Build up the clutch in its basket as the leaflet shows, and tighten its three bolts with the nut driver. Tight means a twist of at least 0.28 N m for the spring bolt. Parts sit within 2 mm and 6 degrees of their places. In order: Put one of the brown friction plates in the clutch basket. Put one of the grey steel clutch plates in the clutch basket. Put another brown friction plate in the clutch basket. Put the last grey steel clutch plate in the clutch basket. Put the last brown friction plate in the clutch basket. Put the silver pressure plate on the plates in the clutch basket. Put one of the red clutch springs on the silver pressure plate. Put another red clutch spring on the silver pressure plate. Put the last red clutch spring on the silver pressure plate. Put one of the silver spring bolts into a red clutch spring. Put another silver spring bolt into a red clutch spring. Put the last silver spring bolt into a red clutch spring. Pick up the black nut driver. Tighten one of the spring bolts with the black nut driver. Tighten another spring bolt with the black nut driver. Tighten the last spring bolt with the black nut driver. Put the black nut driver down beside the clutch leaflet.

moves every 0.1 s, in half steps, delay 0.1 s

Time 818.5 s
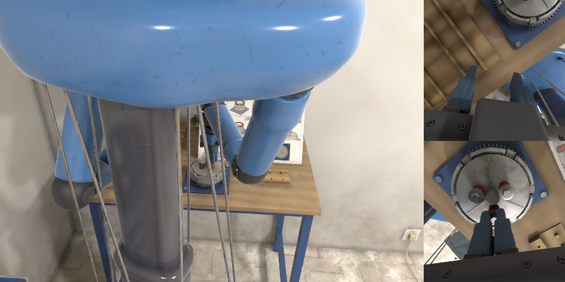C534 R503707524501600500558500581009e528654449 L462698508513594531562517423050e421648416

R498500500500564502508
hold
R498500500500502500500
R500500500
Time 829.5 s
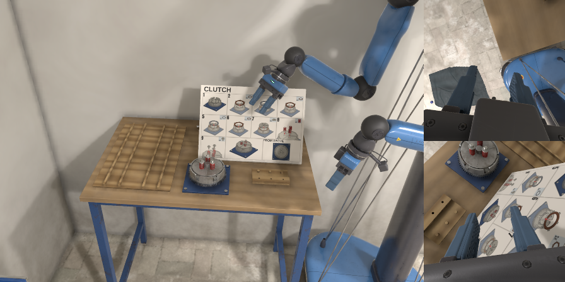C534 R544671565443580480437474573046e649660583 L600698483466594503554517582050e699648472

R476428571496510508500
R478432577494512504500
R480442581490516496500
R482454585486522490500
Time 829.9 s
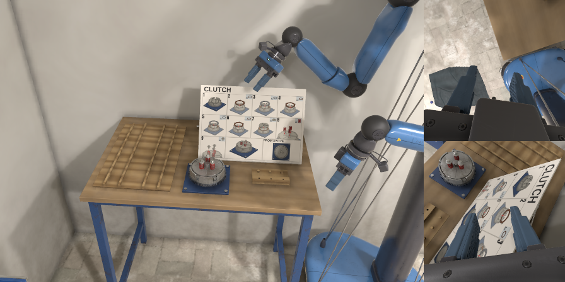C534 R539656581438577482444474579046e641658586 L600698482466594504554516582050e699648472

R483472594487528482500
R485494598487532472500
R489526594489536466500
R494556584495536462500
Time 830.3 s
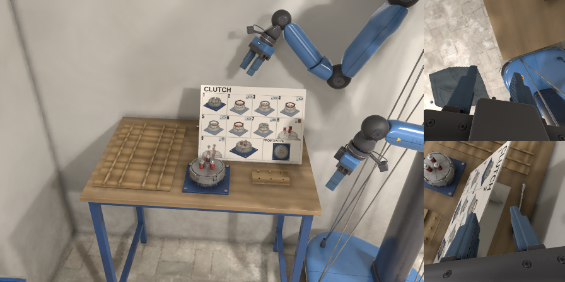C534 R535652602448584486460491591046e627653593 L600698483466594504554517582050e699648472

R496578568503532462500
R496590554511526466500
R497592538515520472500
R499588528515516476500
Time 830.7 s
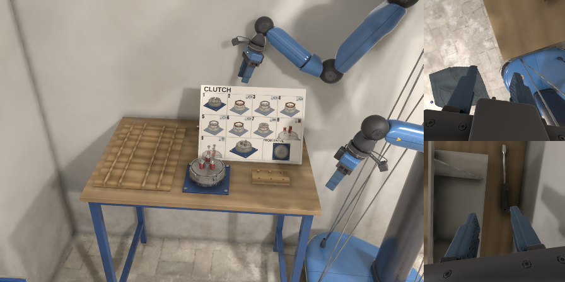C534 R534670616471596498480497598046e620649597 L600698483466594503554517582050e699648472

R499582522515512480500
R499578520515510482500
R500574516512508484500
R500570514512508486500
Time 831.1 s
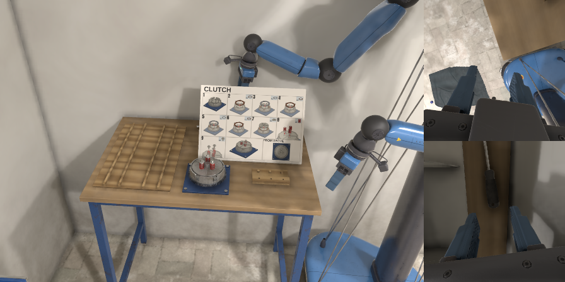C534 R534688621487599509488489599046e618648596 L600698483466594503554517582050e699648472

R500566512510506488500
R500564508508504488500
R500554506508504492500
R500542504506502496500
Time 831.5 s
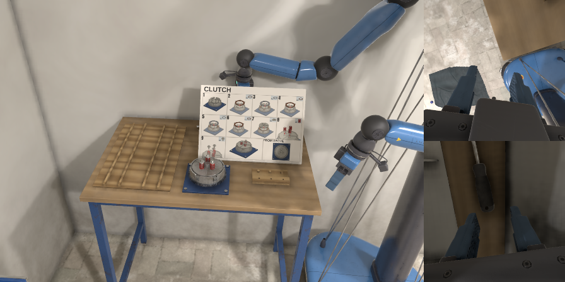C534 R534703624497598517491483598046e614645596 L600698483466594503554517582050e699648472

R502524502
R500506500
hold
hold
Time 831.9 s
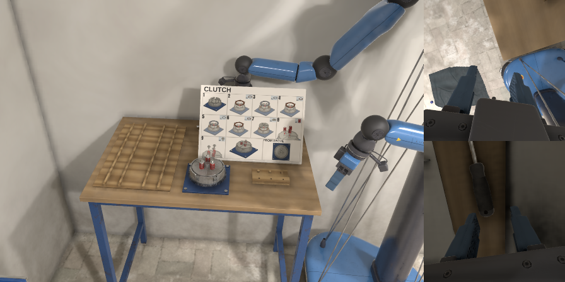C534 R534707624498598519492481598046e613644596 L600698483466594503554517582050e699648472

hold
R502514500498500500500
R502530498496502500500
R502534498496502500500
R500534498496500500500
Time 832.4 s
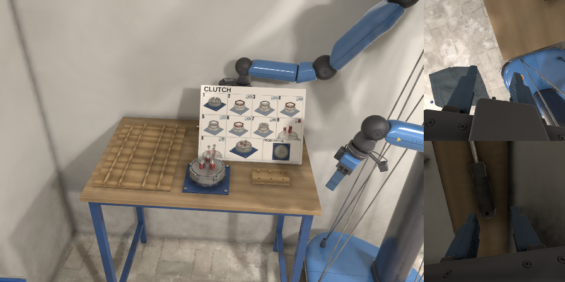C534 R534710624498598517492483598046e612644596 L600698483466594503554517582050e699648472

R500534498496500500500
R502534496496500500500
R502534496496500500500
R502534498496500500500
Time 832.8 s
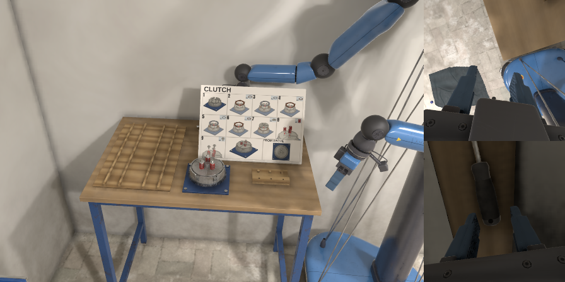C534 R534718624499599514493486599046e611643597 L600698483466594503554517582050e699648472

R500532498496500500500
R500534498496500500500
R502532498
R502528500498500500500
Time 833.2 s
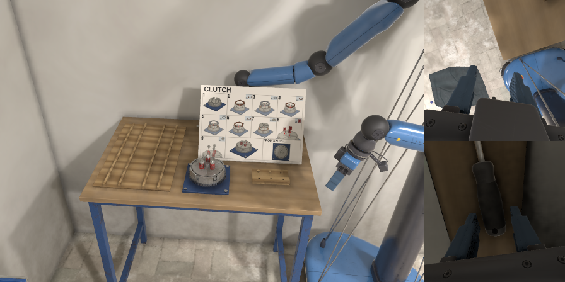C534 R534726623499599511493489599046e608640598 L600698483466594503554517582050e699648472

R502516500
R500504500
hold
R500500500500500500460
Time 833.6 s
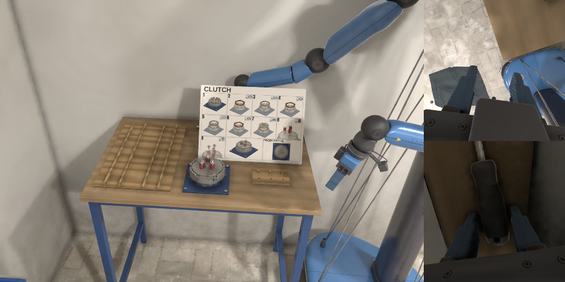C534 R535730623499599510493489599046e605638599 L600698483466594503554517582050e699648472

R500500500500500500460
R500500500500500500460
hold
R500500500500500500463
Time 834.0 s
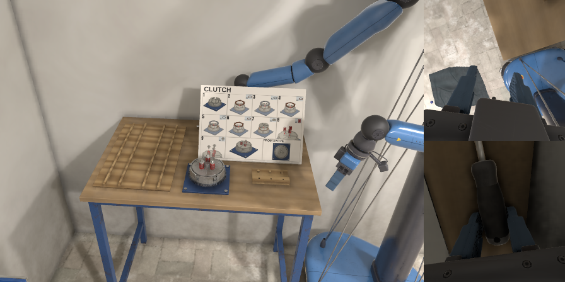C534 R535730623499599511493489599033e605638599 L600698483466594503554517582050e699648472

hold
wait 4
R500486500
R498470500
R492454498498502504500
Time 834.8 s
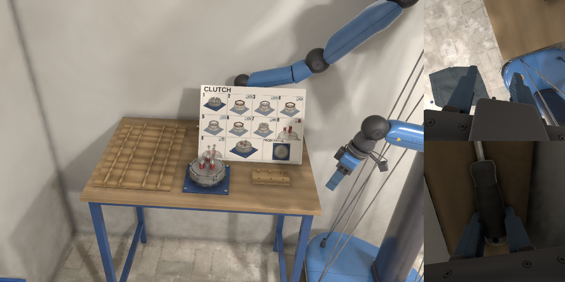C534 R535729623500599510493490599032e606639599 L600698483466594503554517582050e699648472

R488442496498502506500
R482434495496502506500
R476434493494502508500
R472432493494500510500
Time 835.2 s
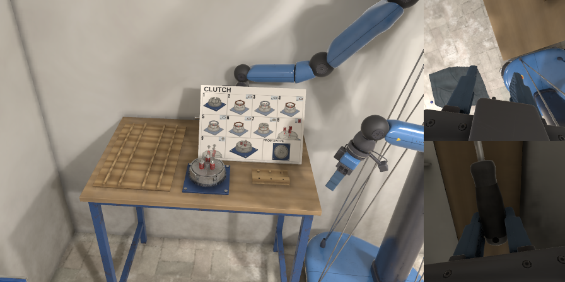C534 R532717622497600509494491599032e610642598 L600698483466594503554517582050e699648472

R472430491494500510500
R470424489494498512500
R468422487494498514500
R470420485494496514500
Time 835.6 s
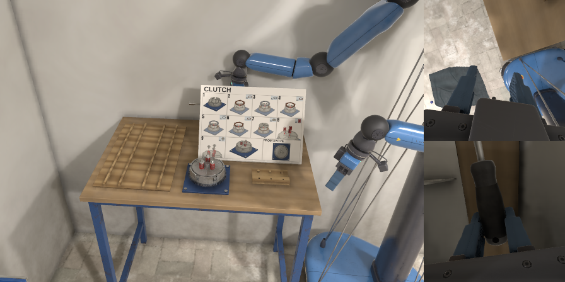C534 R526701620489599504494496600032e610642598 L600698483466594503554517582050e699648472

R470416483492492514500
R471414481491490518500
R471410481493488520500
R473408477495484520500
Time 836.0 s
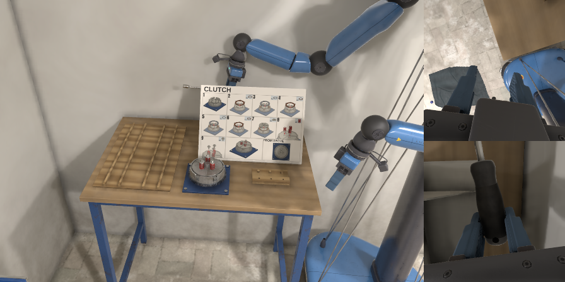C534 R519683617477597497489500599032e608641599 L600698483466594503554517582050e699648472

R475406471497478524500
R483404465499470528500
R493404462503462532500
R505406452515448538500
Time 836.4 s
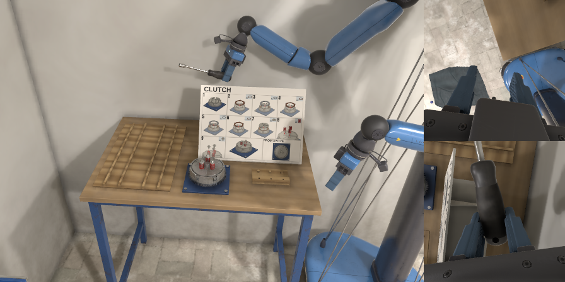C534 R514662610461592490472498596032e608640598 L600698483466594503554517582050e699648472

R520410443525436545500
R538426437535428549500
R550444435543426551500
R560462434551428551500
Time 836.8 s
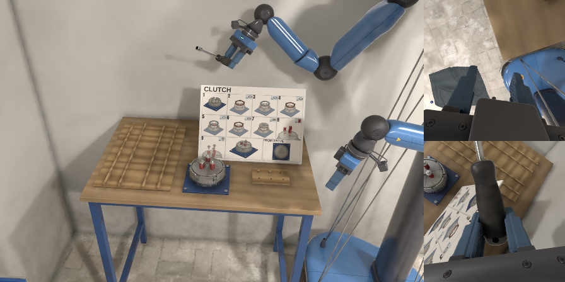C534 R518643599440578482437467571032e615646595 L600698483466594503554516582050e699648472

R566476434555430552500
R572488432559432552500
R576500430563434552500
R580510428562436554500
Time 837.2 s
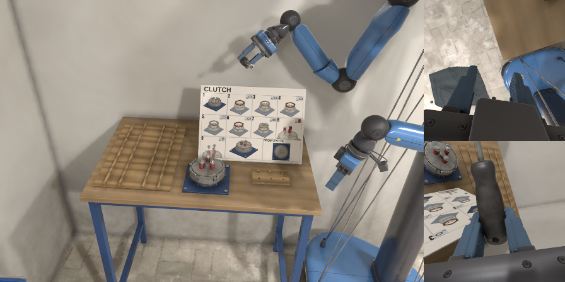C534 R533637584424560473437423509032e635656589 L600698483466594503554516582050e699648472

R580518428560440554500
R578526426558444554500
R576532426554446554500
R572538428547450551500
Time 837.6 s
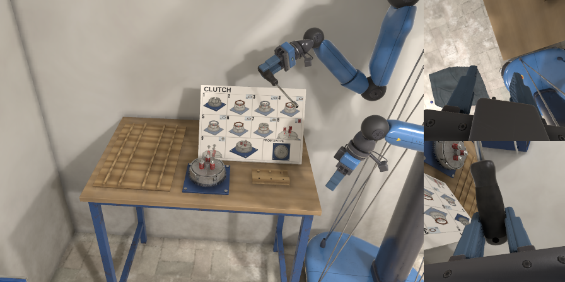C534 R550640568418542461481416449032e663661584 L600698483466594503554516582050e699648472

R568542428541454549500
R562544432533460547500
R556546436527462547500
R552546439523466545500
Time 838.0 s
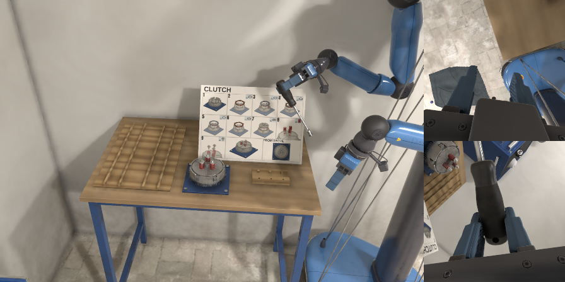C534 R565649552421526444532439427032e688658584 L600698483466594503554517582050e699648472

R548546443519470543500
R542546445513472540500
R540546447509474540500
R537546451507478538500
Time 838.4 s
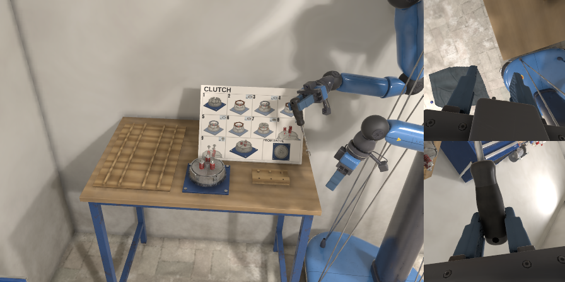C534 R576660539430510429564466431032e696655587 L600698483466594503554517582050e699648472

R535548455503482536500
R533550455501482536500
R531552459499484534500
R523552469497490528500
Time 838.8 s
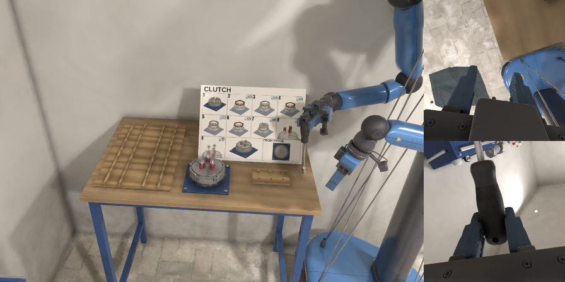C534 R584671528440494420580488441032e695656590 L600698483466594503554517582050e699648472

R517548478497494520500
R508526488500496510500
R502508496
hold
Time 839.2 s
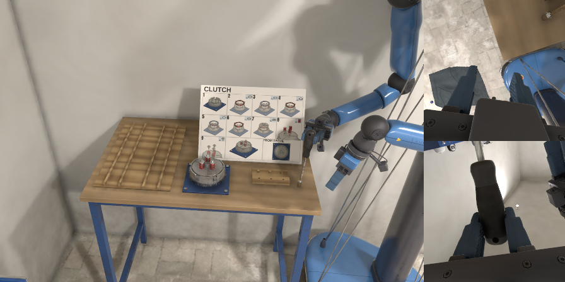C534 R587680523447483417584499446032e689657591 L600698483466594503554517582050e699648472

hold
R500504500500500500507
R500510500
R500514500
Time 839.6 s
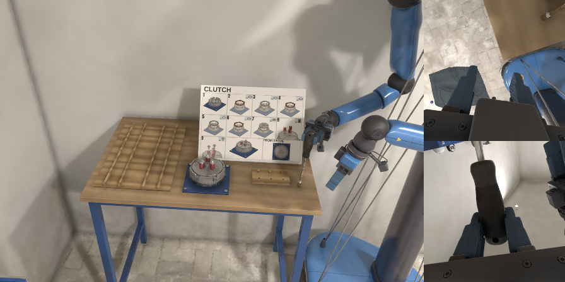C534 R587681523447484417584500446032e689657591 L600698483466594503554517582050e699648472

R500516500500500500500
hold
hold
hold
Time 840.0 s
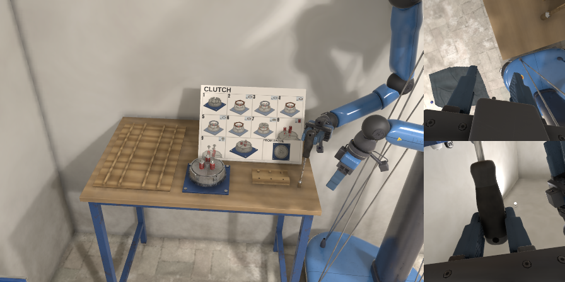C534 R588681523448481417585500447032e688658590 L601698483466594503554517582050e699648472

hold
R500514500508500494500
R502512500516500488500
R502510504522502485500
R502510506524502487500
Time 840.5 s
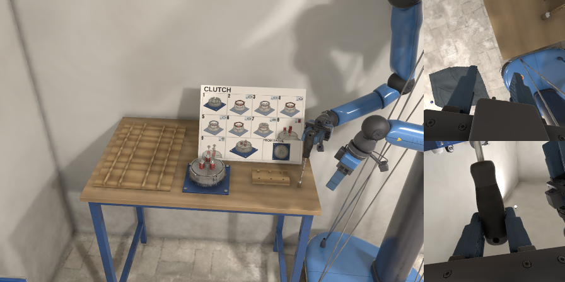C534 R588681523448486416585500447032e689657591 L600698483466594503554517582050e699648472

R504510506522502487500
R504510506522502485500
R504510508524500485500
R504512508524500485500
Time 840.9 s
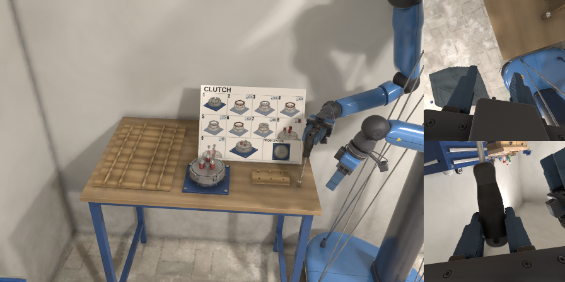C534 R588682524446506416584500446032e694656591 L600698483466594503554517582050e699648472

R504512508524500485500
R504512508524500485500
R504514508527502483500
R506514508529502483500
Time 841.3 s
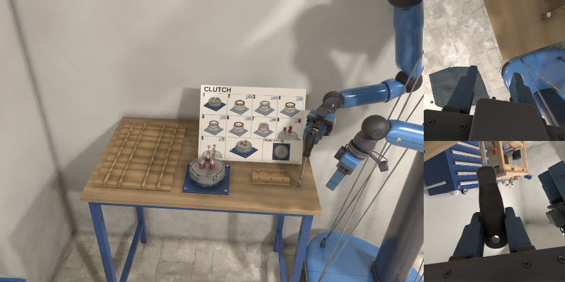C534 R589683526449525418585500447032e696655591 L600698483466594503554517582050e699648472

R506516508529500483500
R506516508531500481500
R504514508533500481500
R504514510531500481500
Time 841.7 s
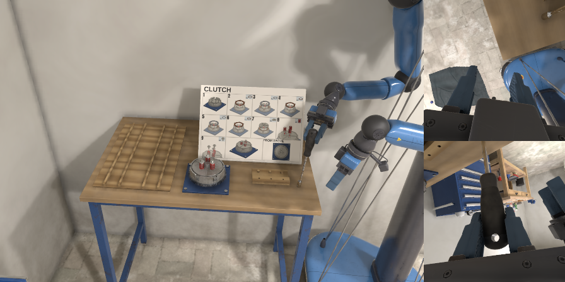C534 R590685527453547425585500447032e694655593 L600698483466594503554517582050e699648472

R504514510531502479500
R506514510533502479500
R506514510533500481500
R506514510533500481500
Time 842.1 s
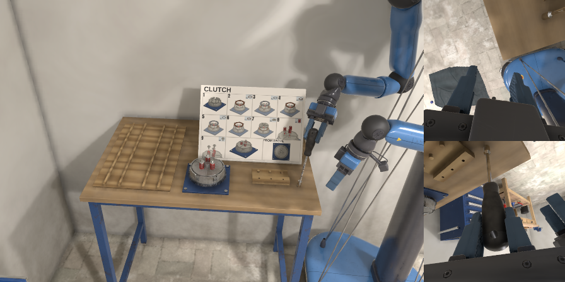C534 R591686529461568438584500446032e688657593 L600698483466594503554517582050e699648472

R504514510533502481500
R504512510531500481500
R504512510531500481500
R506510510531502481500
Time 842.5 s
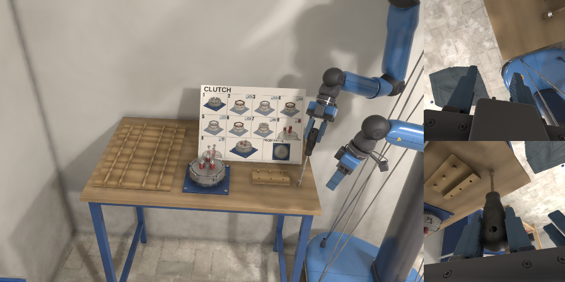C534 R593688531471584455585500447032e678660591 L600698483466594503554517582050e699648472

R504510508524502485500
hold
R500506502506500496500
R500506502504500498500
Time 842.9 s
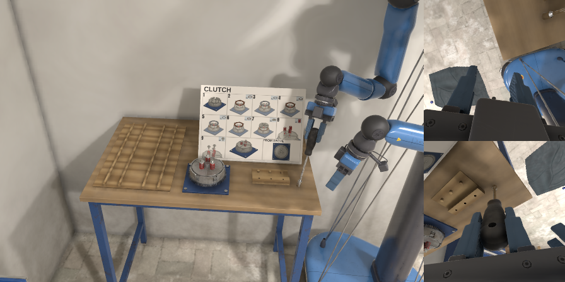C534 R593688532480592468584500446032e671661588 L600698483466594503554517582050e699648472

hold
R500492502502500498490
R500470502
R490444504502496504500
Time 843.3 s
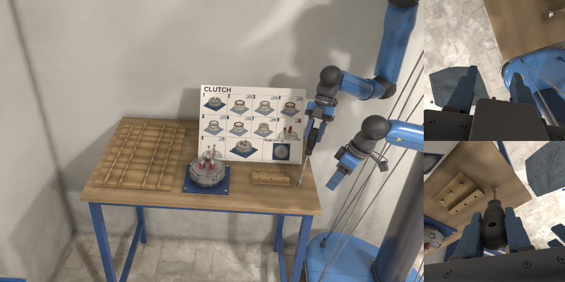C534 R594688533481593469584500446032e670661588 L600698483466594503554517582050e699648472

R474432513502488508500
R453434527504476514500
R431440540507466520500
R417452548509460522500
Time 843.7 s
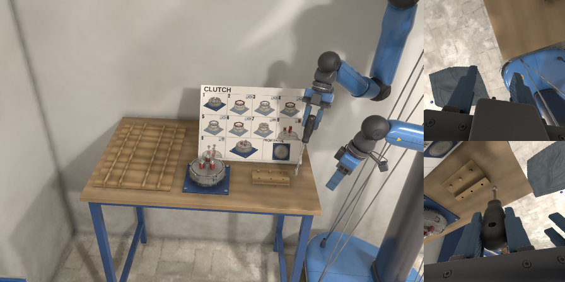C534 R588675536478592469589506455031e663661584 L600698483466594504554517582050e699648472

R411466549511458524500
R408476551511456526500
R410484551513454528500
R423490546513460524500
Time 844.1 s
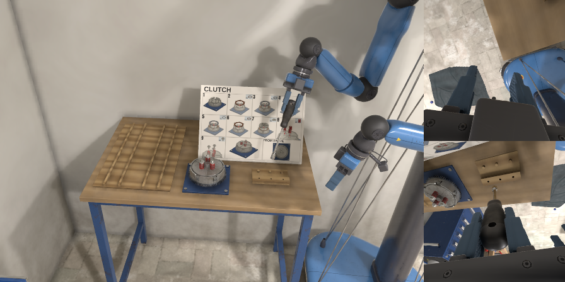C534 R569666547472590468596525487031e648660581 L600698483466594503554517582050e699648472

R441492534509472518500
R465496521506484512500
R486498508
R498498500500498502500
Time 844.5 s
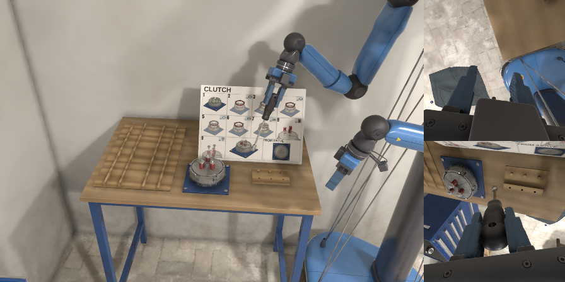C534 R555665555467589467592538511031e640658581 L600698483466594503554517582050e699648472

hold
hold
hold
hold
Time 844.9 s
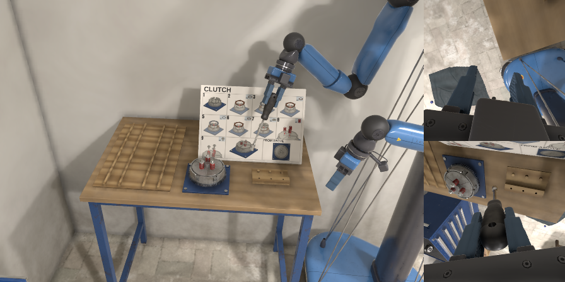C534 R555665555467588467591539512031e640658582 L600698483466594503554517582050e699648472

B500505503
B499515507
B498526512
B497535516
B496541519
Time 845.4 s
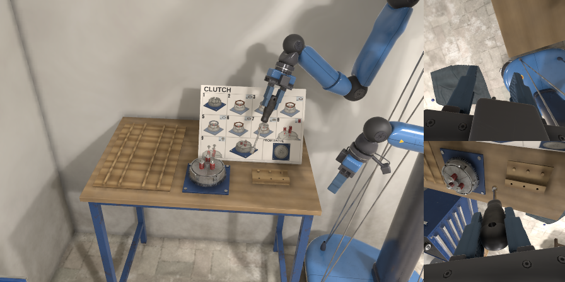C534 R554665548468588466591539513031e639658575 L601698477466594502553517583050e700648466

B495546521
B495547522
B496546522
B496542521
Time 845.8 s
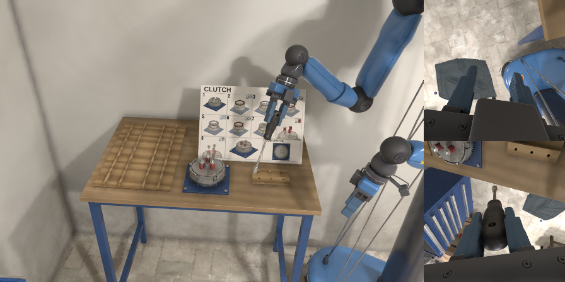C534 R553665518470589465590538519031e636658552 L604698450466594501547516587050e704648448

B496537518
R500500504 B497529514
B498520510
B499510505
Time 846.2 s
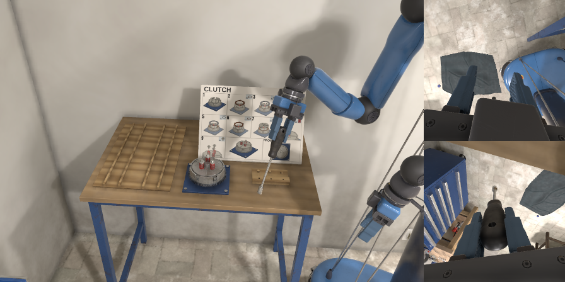C534 R554665494472589463589539524031e634658533 L609698429466594499543516589050e709648433

hold
hold
hold
hold
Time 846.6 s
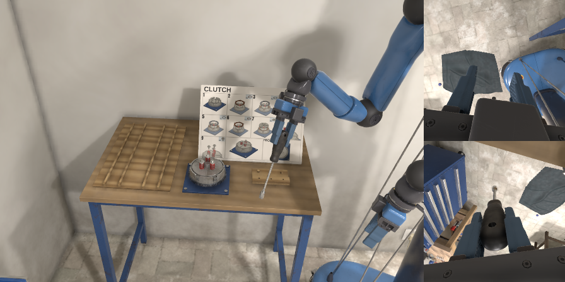C534 R555665491472588463589539525031e634658530 L610698427466594499542516589050e709648431

hold
R498498496 B500500500
R476494511506500506500
R451490533510502512500
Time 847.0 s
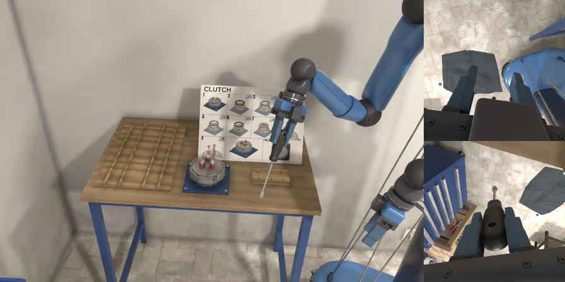C534 R554665492472588463589539525031e634658531 L610698427466594499542516589050e709648431

R427488548514500516500
R410488553516496514500
R408484553516490508500
R410484551516484500500
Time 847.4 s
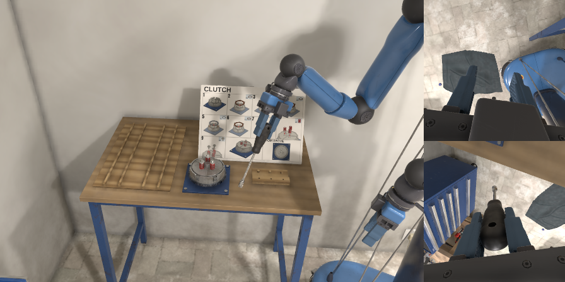C534 R539663501464589471584544530031e626655530 L610698427466594498542517589050e709648431

R414482554516482492500
R418482558516480486500
R420482562519482481500
R424480566523486477500
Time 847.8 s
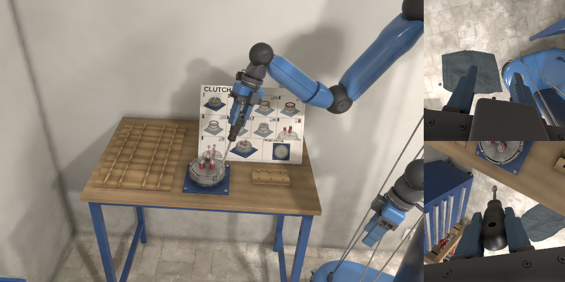C534 R520659513472593478581535547031e605644532 L610698427466594499542516589050e709648431

R430482564525488477500
R436486560525490477500
R451494549521494481500
R467502535514496486500
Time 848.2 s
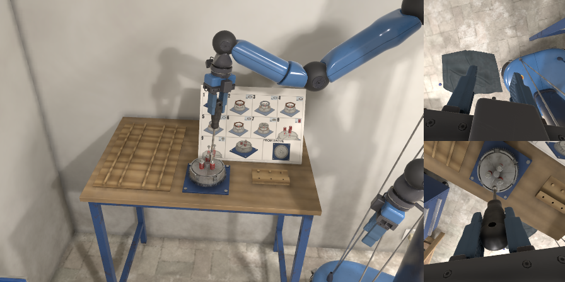C534 R504656527493599493580510559031e584624534 L610698427466594498542517589050e709648431

R481506519508498492500
R494502508504500498500
hold
hold
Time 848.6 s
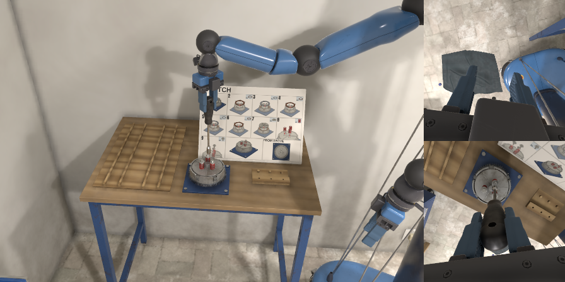C534 R499657532500600500580500561031e578613534 L610698427466594498542517589050e709648431

R502500498
hold
hold
hold
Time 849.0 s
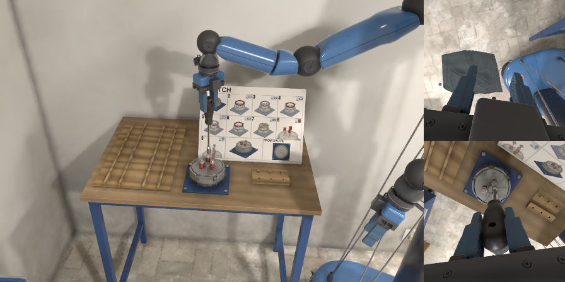C534 R499657532500600500580500561031e578614534 L610698427466594498542517589050e709648431

R502498498
hold
hold
hold
R498504504
